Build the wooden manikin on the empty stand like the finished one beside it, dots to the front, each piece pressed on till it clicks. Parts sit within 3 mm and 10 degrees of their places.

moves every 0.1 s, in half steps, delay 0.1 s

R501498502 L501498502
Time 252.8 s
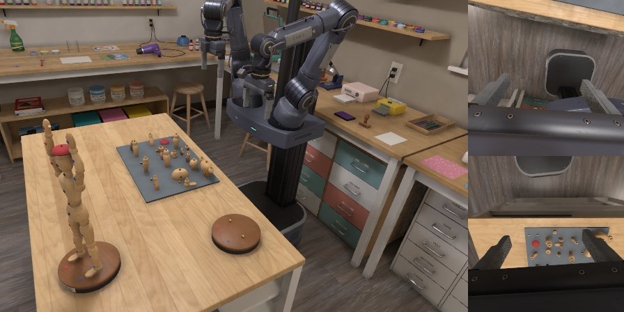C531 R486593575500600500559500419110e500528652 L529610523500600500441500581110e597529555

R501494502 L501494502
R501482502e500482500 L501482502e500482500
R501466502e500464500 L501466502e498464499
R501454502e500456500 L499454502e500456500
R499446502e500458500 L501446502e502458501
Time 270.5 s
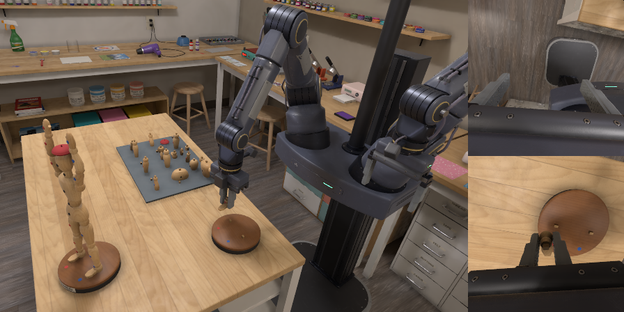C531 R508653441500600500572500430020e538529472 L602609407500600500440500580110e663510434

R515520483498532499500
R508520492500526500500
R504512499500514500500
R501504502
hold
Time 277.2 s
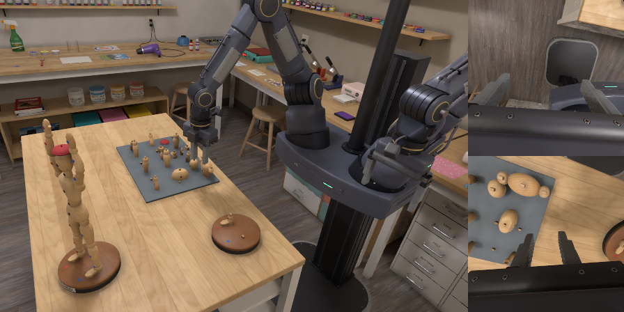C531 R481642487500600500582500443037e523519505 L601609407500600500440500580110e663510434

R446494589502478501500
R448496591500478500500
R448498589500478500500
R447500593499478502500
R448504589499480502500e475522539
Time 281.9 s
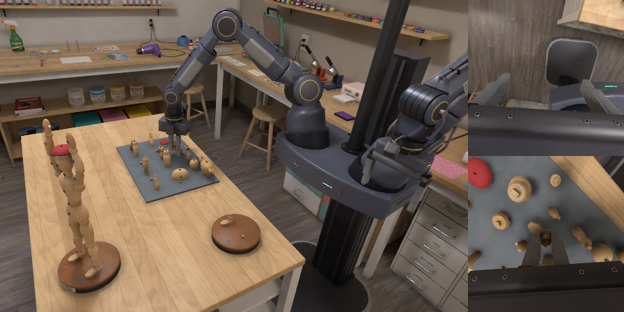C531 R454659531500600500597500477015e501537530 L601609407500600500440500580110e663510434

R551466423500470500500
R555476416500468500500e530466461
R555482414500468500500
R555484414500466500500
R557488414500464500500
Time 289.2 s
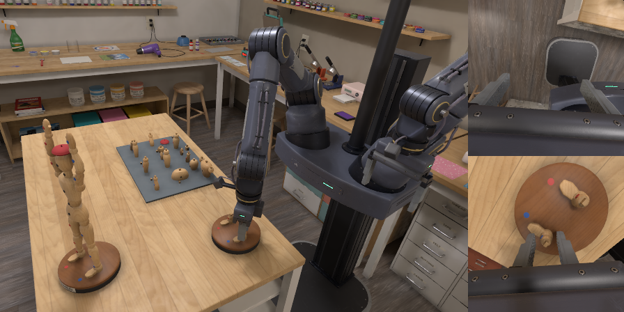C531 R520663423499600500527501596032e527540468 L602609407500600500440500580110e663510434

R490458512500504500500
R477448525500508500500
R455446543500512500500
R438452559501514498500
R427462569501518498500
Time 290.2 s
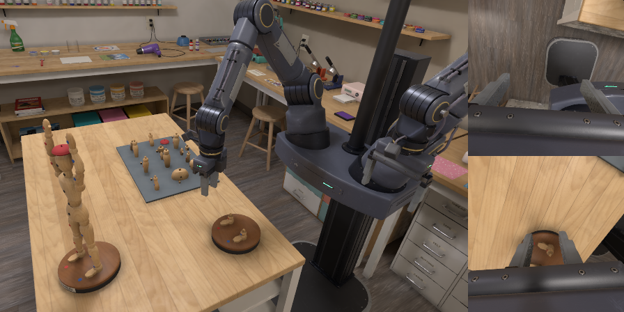C531 R491643449500600500549500587039e518527494 L601609407500600500440500580110e663510434

R418488577500522500500
R421490575500522500500e482504536
R421494575500520500500
R421494575502520501500
R421496574500520500500
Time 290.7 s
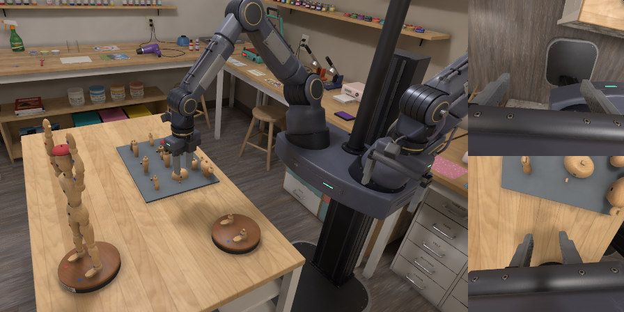C531 R469641469500600500566500575039e512528506 L601609407500600500440500580110e663510434

R421498574500520500500
R421500575499520502500
R421500574499518502500
R421504575500518500500
R426510571500518500500
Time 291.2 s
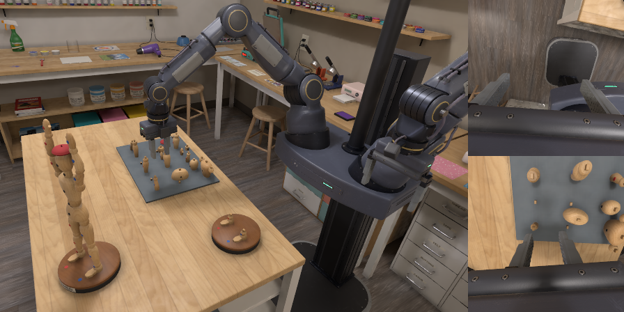C531 R446641490500600500579500562039e504534516 L601609407500600500440500580110e663510434

R435514561502514501500
R446518551502510501500
R466522532499508502500
R485520517499506502500
R494510507
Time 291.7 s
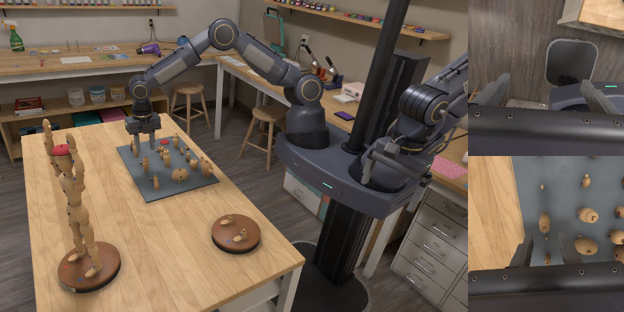C531 R432646503500600500585500553039e496545521 L601609407500600500440500580110e663510434

R499502502
hold
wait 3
R504496499
hold
R502498499
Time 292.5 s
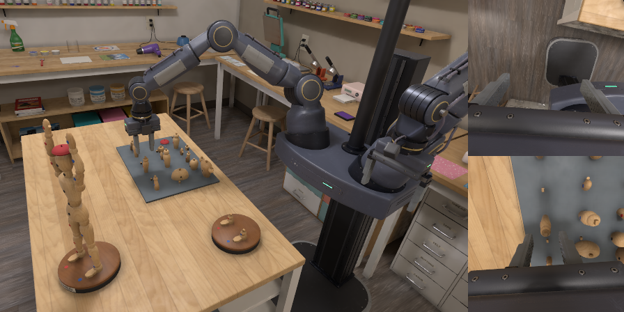C531 R431647503500600500585500552039e495546521 L601609407500600500440500580110e663510434

hold
hold
R499508502
R499518504
R499536502500502500500
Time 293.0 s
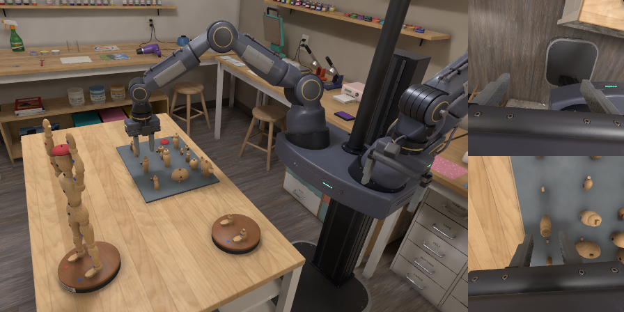C531 R431649503500600500585500552039e495547520 L601609407500600500440500580110e663510434

R500550500
R502558501
R502558501
R502546501
R502528501
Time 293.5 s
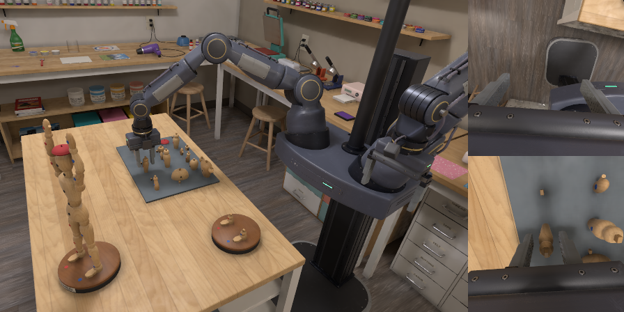C531 R431663503500600500586500551039e491555519 L601609407500600500440500580110e663510434

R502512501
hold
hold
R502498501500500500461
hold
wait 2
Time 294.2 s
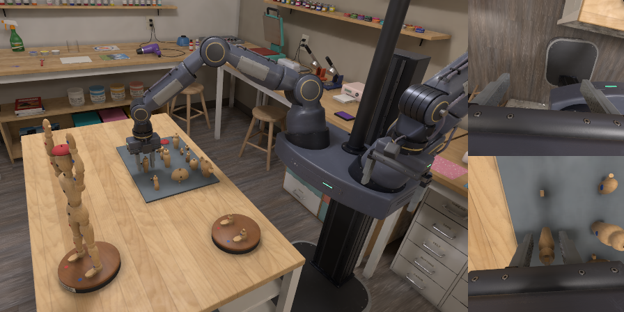C531 R431666503500600500586500551038e490558519 L601609407500600500440500580110e663510434

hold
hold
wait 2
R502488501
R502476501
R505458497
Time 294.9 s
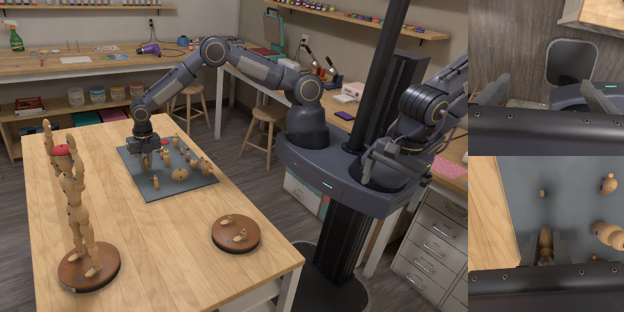C531 R431665503500600500586500551020e490557519 L601609407500600500440500580110e663510434

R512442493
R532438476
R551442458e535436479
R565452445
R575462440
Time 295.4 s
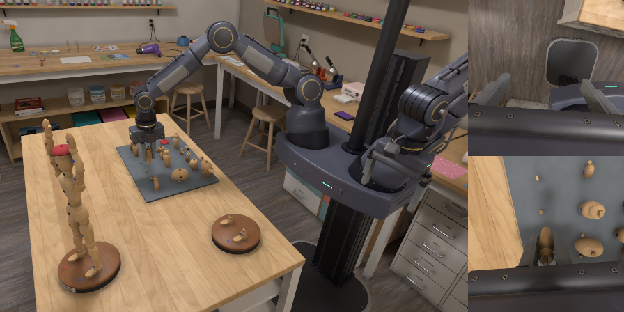C531 R437651498500600500586500552020e496545518 L601609407500600500440500580110e663510434

R578472437
R575478438
R578482437
R578486437
R578488437
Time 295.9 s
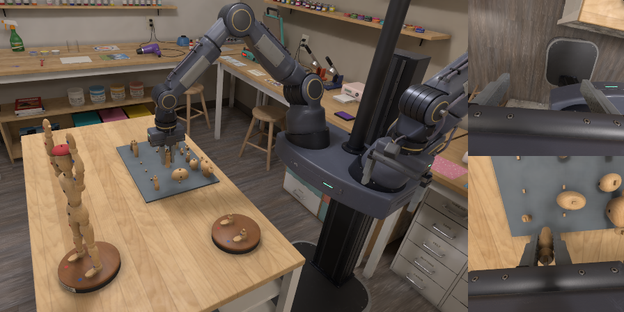C531 R458644481500600500586500551020e507532510 L601609407500600500440500580110e662509434

R578490437
R578490437
R580492435
R580496435e538486454
R580498435
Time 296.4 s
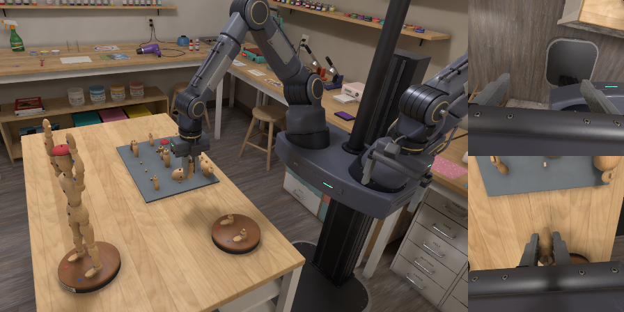C531 R479642463500600500586500551020e516525502 L601609407500600500440500580110e662509434

R578500435
R578502435
R578506437
R575510440
R564516449
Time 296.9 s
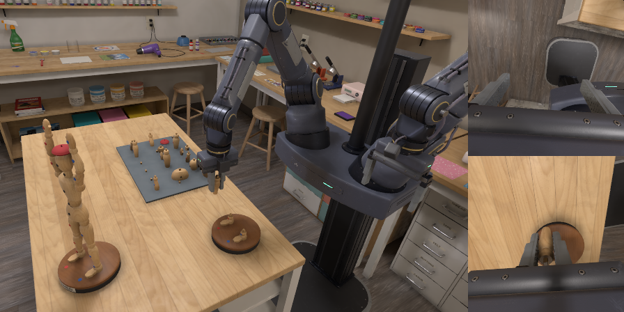C531 R500642445500600500586500551020e526524489 L601609407500600500440500580110e663510434

R551520460
R531520478
R515518490
R505510497
hold
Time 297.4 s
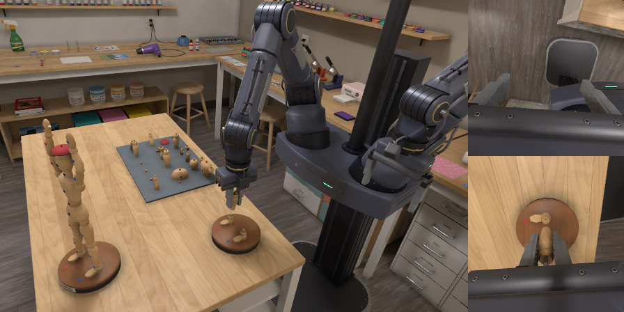C531 R512648436500600500586500551020e530527480 L602609407500600500440500580110e662510434

hold
hold
hold
R499500502
R499500504
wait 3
R498504506
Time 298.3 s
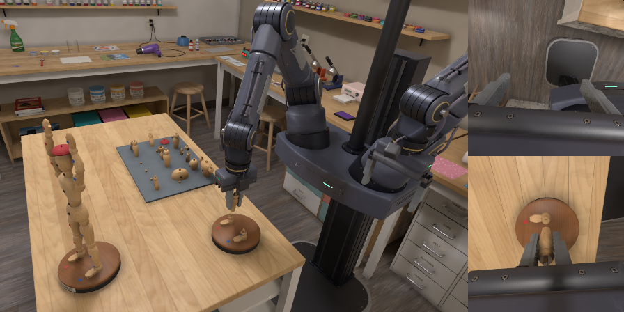C531 R512648436500600500586500551020e530527479 L602609407500600500440500580110e663510434

R497508510498500501500
R497512512
R497512510
R498510506499500502500
R501510504
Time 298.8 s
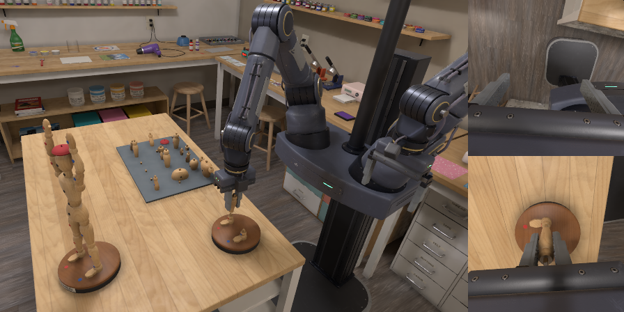C531 R511651437499600499586501551020e529528479 L602609407500600500440500580110e663510434

R501508502
R499506502
R499508502
R501510502
R501510502
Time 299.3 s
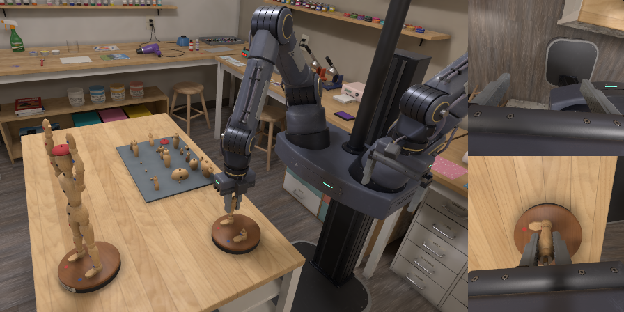C531 R511654438499600499586502551020e529529478 L602609407500600500440500580110e663510434

R501510502
hold
hold
R499508502
R499514502
R501518502
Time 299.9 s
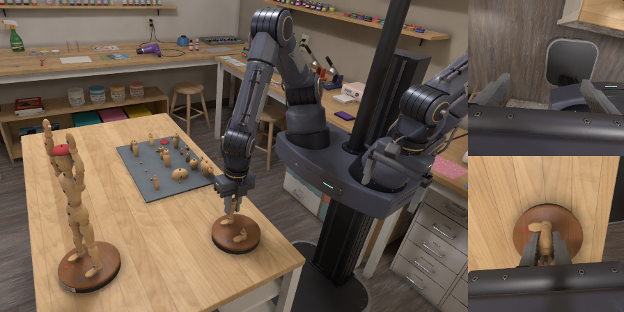C531 R511655437499600499586502551020e528530477 L602609407500600500440500580110e662509434

R501522502
hold
hold
hold
R499506504
R500496506
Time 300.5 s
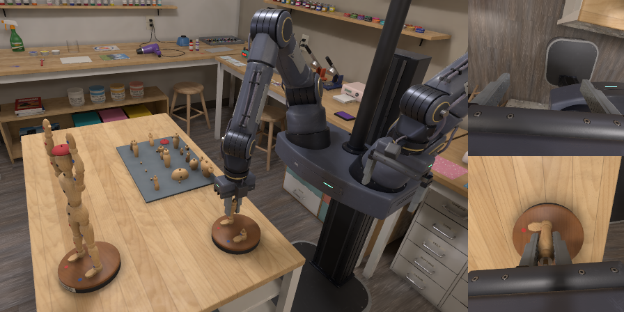C531 R511656437499600499586502551020e528531476 L602609407500600500440500580110e662509434

R501494504
R501494502500500500500
hold
hold
R501494502500500500516
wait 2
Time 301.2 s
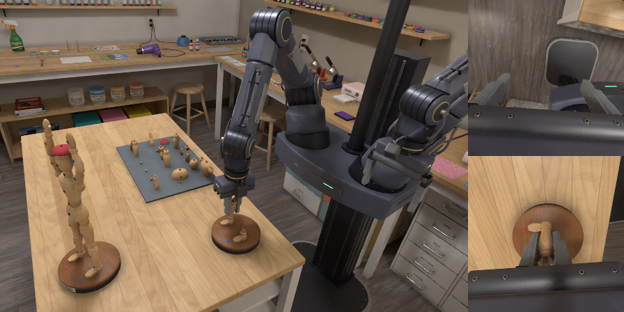C531 R511656437499600499586501551020e528531477 L601609407500600500440500580110e663510434

hold
hold
hold
hold
hold
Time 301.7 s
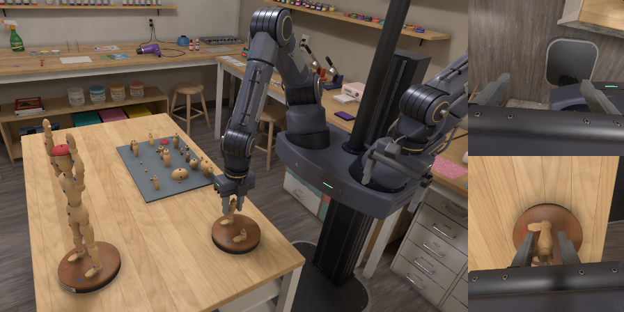C531 R511655437499600499586502551036e528530477 L602609407500600500440500580110e663510434

hold
R499488502500500500503
R499474502
R501454502
R496438505
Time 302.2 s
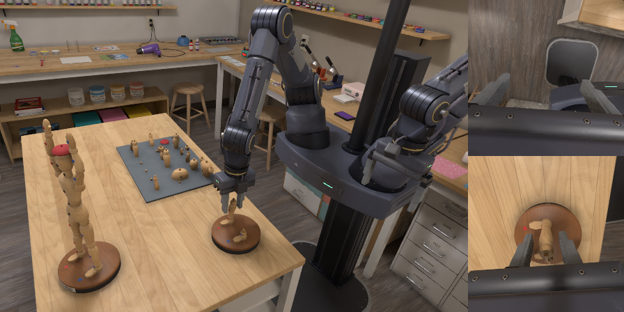C531 R511651438499600499586501551039e529529479 L602609407500600500440500580110e663510434

R476438527
R450448553e490472557
R434466567e480482557
R428478573e472490556
R425488577e468496553
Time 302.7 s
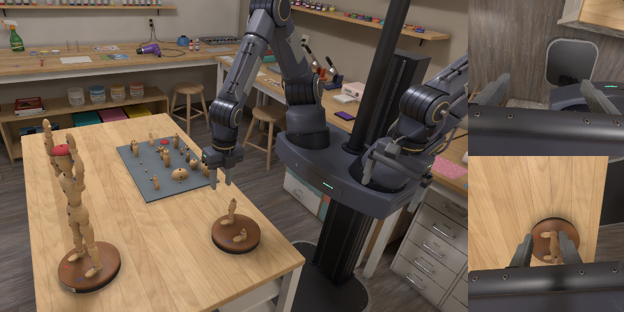C531 R499638449499600499586501551039e528521492 L602609407500600500440500580110e663510434

R425490575e470500550
R425492575e471504546
R427494575e472506542
R428496573e473510538
R428498573
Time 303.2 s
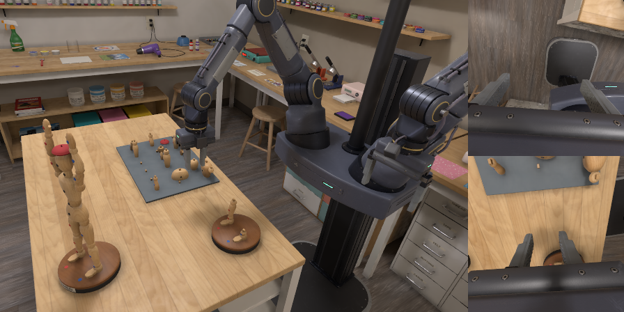C531 R478636469499600499586501551039e519521506 L601609407500600500440500580110e662509434

R426500573
R425500575
R425500575
R425500577502500501500
R425502575
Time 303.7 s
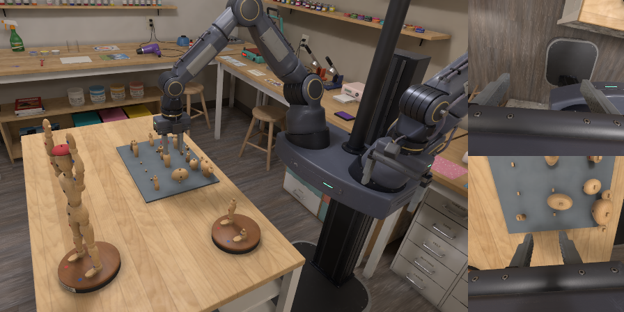C531 R457636489499600499586501551039e511526516 L601609407500600500440500580110e663510434

R428504571
R428506573500500500500
R428508573
R425510577
R426510573
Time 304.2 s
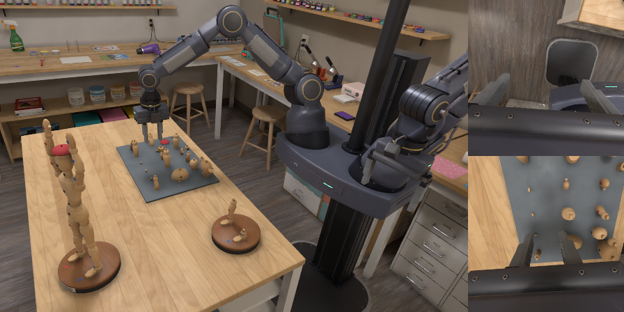C531 R436638510500600500586500552039e502536524 L601609407500600500440500580110e663510434

R429512569
R431518570
R442522561
R453524549
R471522529
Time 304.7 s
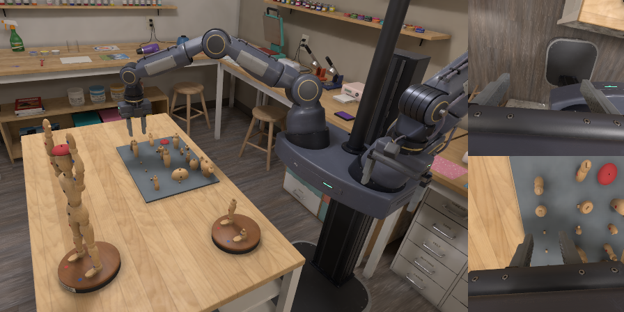C531 R418644528500600499586500552039e491554531 L601609407500600500440500580110e663510434

R486520515502500501500
R496510505
R500502500
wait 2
R502498501
hold
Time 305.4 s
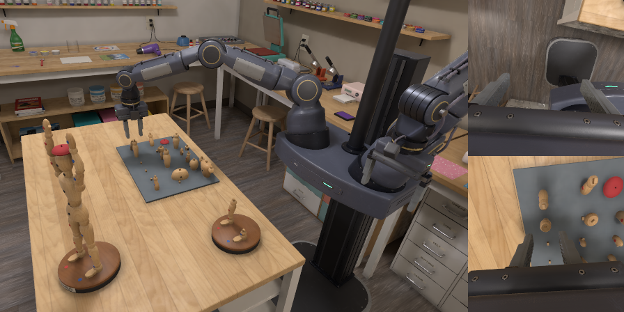C531 R414647531500600500586500552039e488563531 L601609407500600500440500580110e663510434

R502496499
hold
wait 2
R502508501
R502520501
R502536501
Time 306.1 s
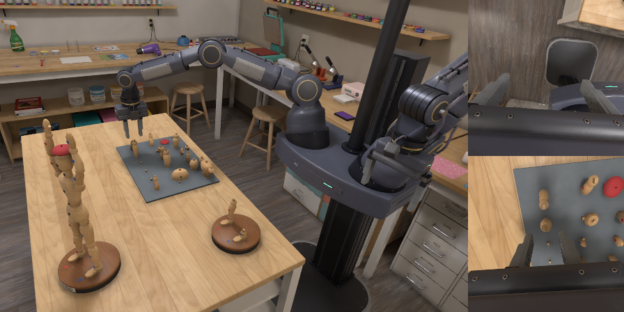C531 R414648531500600500586500552039e488563531 L601609407500600500440500580110e663510434

R502548501
R502556501
R502556501
R504544501
R502528501
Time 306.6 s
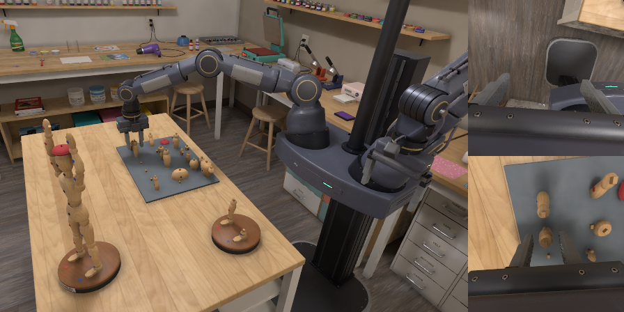C531 R414662531500600500586500552039e486572531 L601609407500600500440500580110e663510434

R502512499
hold
hold
hold
R502498501500500500461
hold
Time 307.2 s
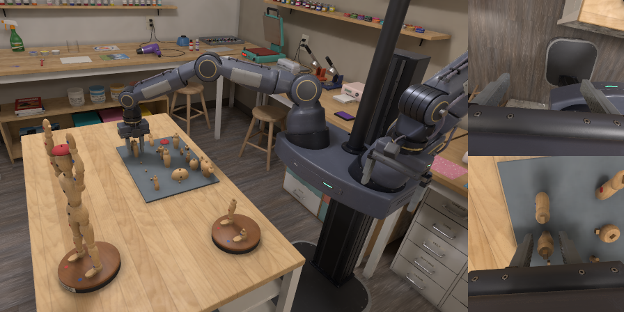C531 R415666531500600500586500552039e486574531 L601609407500600500440500580110e663510434

hold
hold
hold
hold
hold
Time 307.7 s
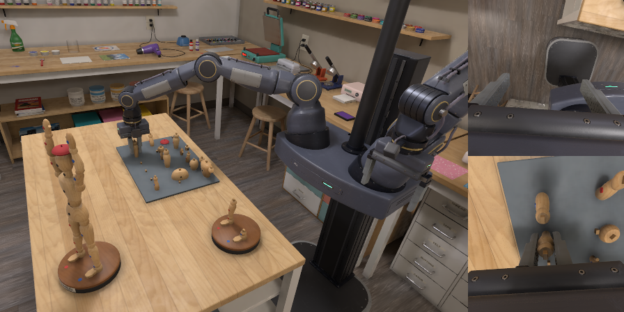C531 R414666531500600500586500552020e486574531 L601609407500600500440500580110e663510434

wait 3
R502486501
R502472499
R503454490
R505444476
R509444444
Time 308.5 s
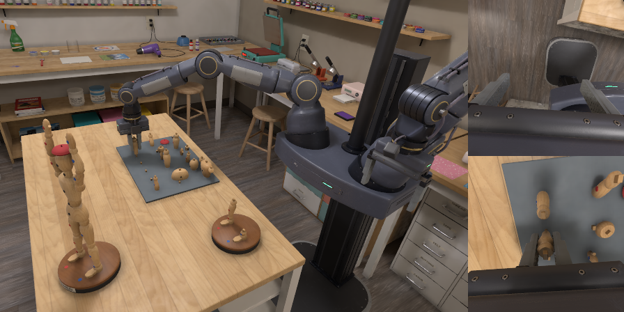C531 R414661530500600500586500552020e486570531 L601609407500600500440500580110e663510434

R516452419e512454456
R522462405e513458446
R528468400
R535476398
R538480403
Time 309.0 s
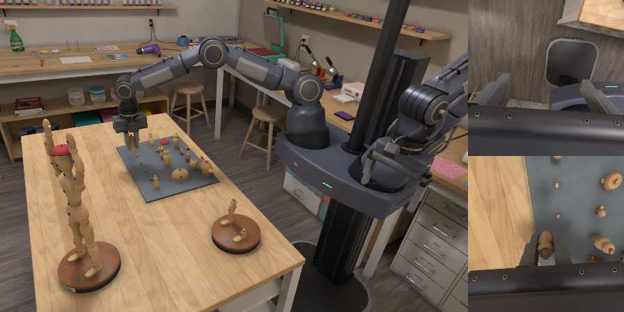C531 R419649508500600500586500552020e490558520 L601609407500600500440500580110e663510434

R541482406498498499500
R547484405
R553486407
R557488408
R560488413
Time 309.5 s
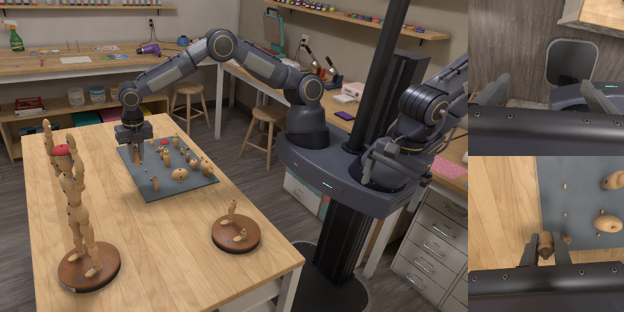C531 R431645482500600500585500552020e495549508 L601609407500600500440500580110e663510434

R563490414
R568492419
R572492422500498500500
R577492426
R578494428
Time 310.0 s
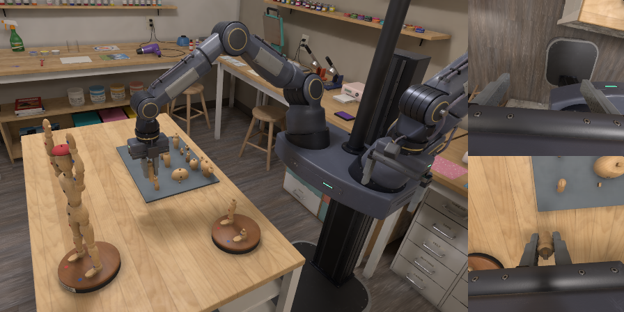C531 R449642458500600500585500553020e503542497 L601609407500600500440500580110e663510434

R583496432e540478455
R587496435e543480456
R589498440e541482464
R592498445
R595500450
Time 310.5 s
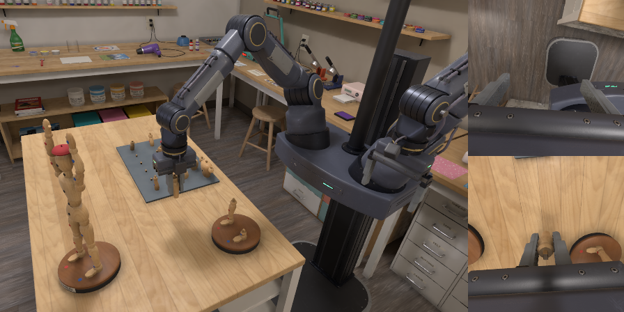C531 R471642440500600500585500553020e514536486 L602609407500600500440500580110e663510434

R596502454
R599504457500498500500
R600504463
R600506470
R599510474
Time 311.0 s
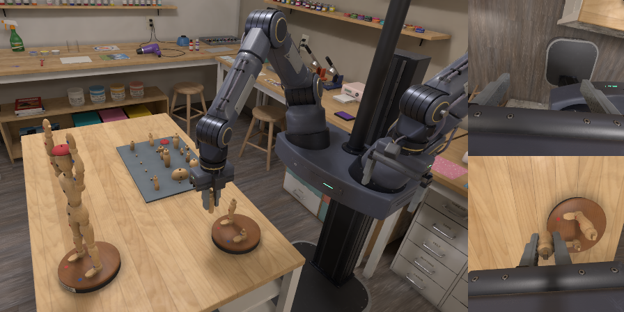C531 R498643427500600500584500554020e527531478 L602609407500600500440500580110e663510434

R588514481
R572516487
R549518495
R529518500
R512510501
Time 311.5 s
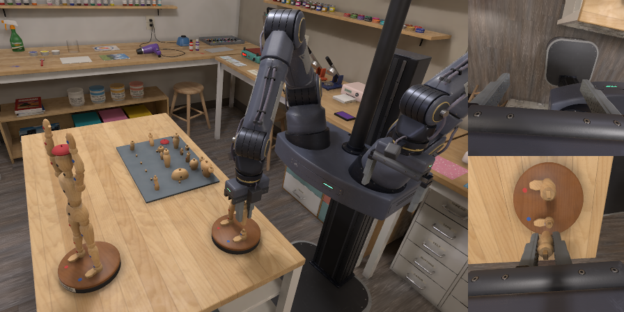C531 R519647422500600500584500554020e537530472 L602609407500600500440500580110e663510434

hold
hold
hold
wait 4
R496504505500498500500
R495508509
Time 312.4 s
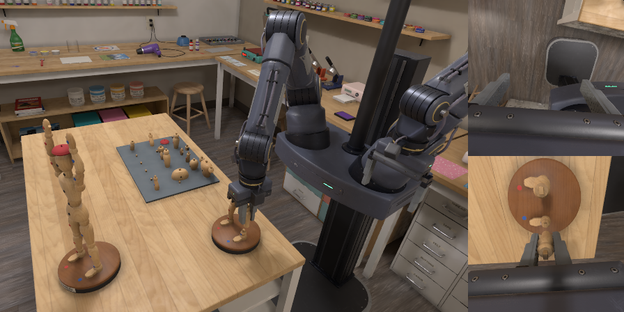C531 R521648421500600500584500554020e537531471 L602609407500600500440500580110e663510434

R495510511500498500500
R495512509
R498512506
R499510504
R499508504
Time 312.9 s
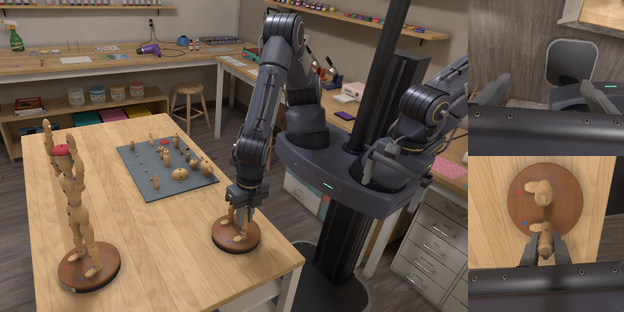C531 R520652423500600500584500555020e536532470 L602609407500600500440500580110e663510434

R499506502
R501508502
R501508502
R501510502
R499510502
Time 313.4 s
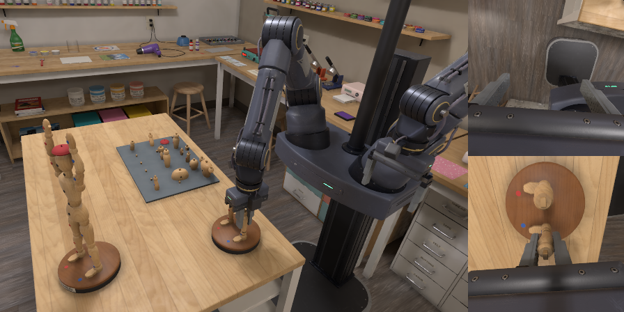C531 R519654423500600500584500555020e535534469 L602609407500600500440500580110e663510434

R499506502
hold
hold
R499508502
R499514502
R499518502
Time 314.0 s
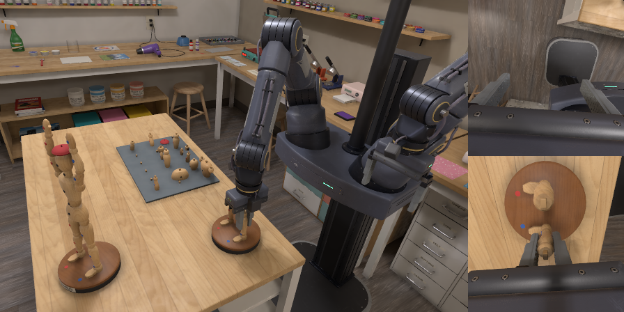C531 R519655423500600500584500555020e535535468 L602609407500600500440500580110e663510434

R499520502
hold
hold
hold
R499506504
R499496504
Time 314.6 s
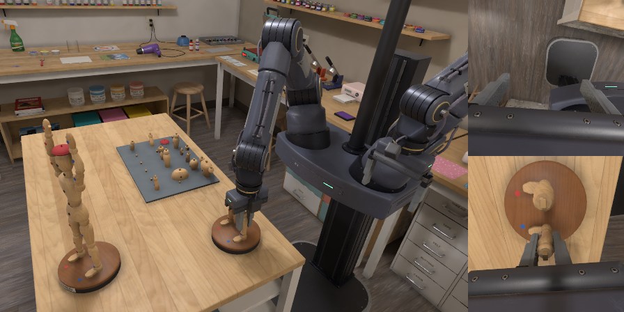C531 R519656423500600500584500555020e535535468 L602609407500600500440500580110e662510434

R499494502
hold
hold
hold
R499494502500500500516
hold
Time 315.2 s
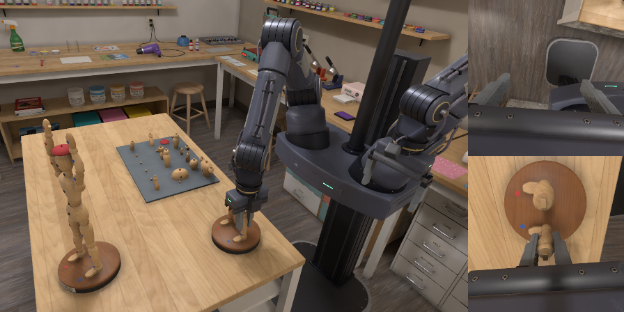C531 R519656423500600500584500555020e535535468 L602609407500600500440500580110e663510434

hold
hold
hold
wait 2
R501488502500500500509
R501472502
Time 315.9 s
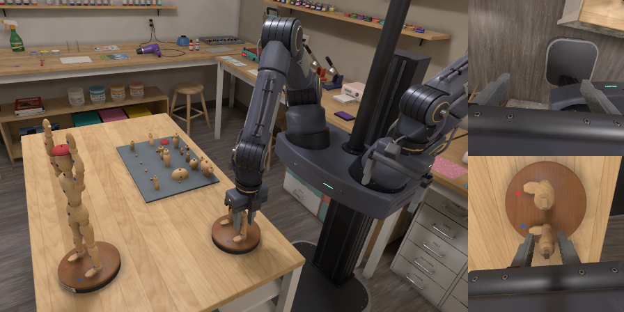C531 R519655423500600500584500555036e535534469 L602609407500600500440500580110e663510434

R501454502e512472518
R497442510e513466528
R484442535e500460546
R467450566e487458561
R455464585e480462565
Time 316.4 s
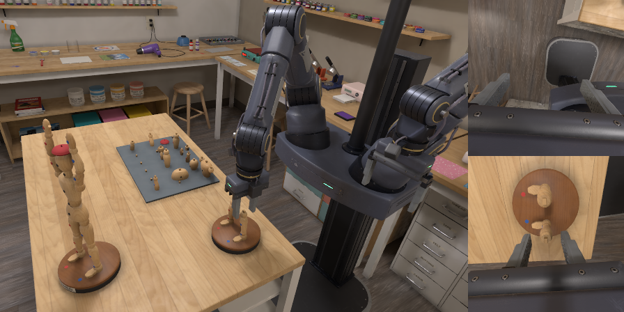C531 R518643426500600500584500555045e536527476 L602609407500600500440500580110e663510434

R453480593e478472564
R453486595500502500500e476478564
R450490596e476480564
R451492594e479484561
R453494593500502500500e481488559
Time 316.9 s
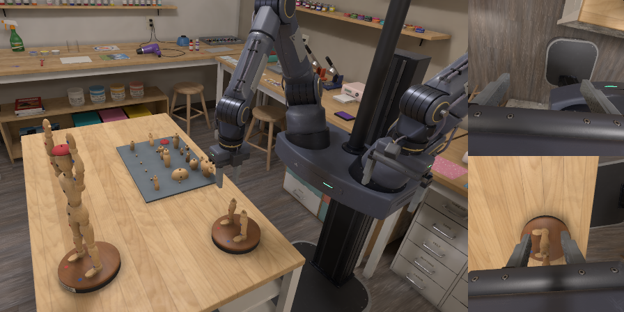C531 R505637450500600500584500554045e530518494 L602609407500600500440500580110e663510434

R452496597e481490559
R453498593
R453498593
R453498593502502501500
R453498593
